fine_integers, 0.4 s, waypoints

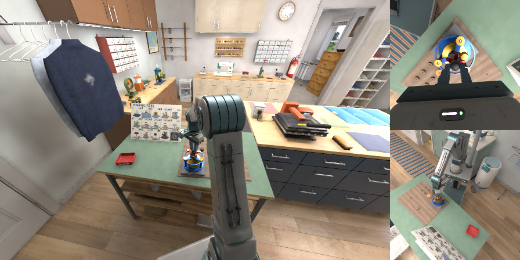R 570 -51 1000, 0 0 -100, 88 47 0, 23. Base. Camera 24 122 1540, 78 -26 -57, -31 -95 0
57002,-5141,99982,16130,26939,10,2272,0,0,0

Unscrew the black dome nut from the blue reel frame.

56682,-5050,100109,23575,20774,68,3772,-15,0,10
